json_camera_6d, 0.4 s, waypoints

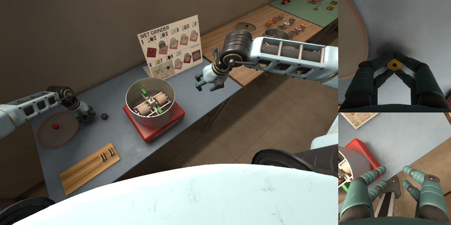R 158 -118 544, -6 20 98, 100 0 6, 34, tips 18 -25 131, 19 25 131, -19 25 131, -19 -25 131. L -457 28 729, 0 48 88, 79 -54 30, 2, tips 19 9 130, 19 -10 130, -19 -9 130, -19 7 130. Base. Camera 674, 0 -48 -88
{"right": {"position": [0.158, -0.118, 0.544], "rotation": [-0.015, -0.979, 0.204, 0.998, -0.004, 0.058], "gripper": 0.034, "thumb": [0.018, -0.025, 0.131], "index": [0.019, 0.025, 0.131], "middle": [-0.019, 0.025, 0.131], "ring": [-0.019, -0.025, 0.131]}, "left": {"position": [-0.457, 0.028, 0.729], "rotation": [-0.616, -0.692, 0.376, 0.788, -0.539, 0.299], "gripper": 0.002, "thumb": [0.019, 0.009, 0.130], "index": [0.019, -0.010, 0.130], "middle": [-0.019, -0.009, 0.130], "ring": [-0.019, 0.007, 0.130]}, "base": [0.000, 0.000, 0.000]}

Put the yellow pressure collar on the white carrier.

{"right": {"position": [0.159, -0.118, 0.544], "rotation": [-0.021, -0.978, 0.206, 0.998, -0.007, 0.067], "gripper": 0.035, "thumb": [0.018, -0.025, 0.131], "index": [0.019, 0.025, 0.131], "middle": [-0.019, 0.025, 0.131], "ring": [-0.019, -0.025, 0.130]}, "left": {"position": [-0.397, -0.011, 0.659], "rotation": [-0.608, -0.739, 0.290, 0.793, -0.547, 0.270], "gripper": 0.000, "thumb": [0.018, 0.005, 0.128], "index": [0.019, -0.001, 0.127], "middle": [-0.019, -0.001, 0.127], "ring": [-0.019, -0.001, 0.127]}, "base": [0.000, 0.000, 0.000]}
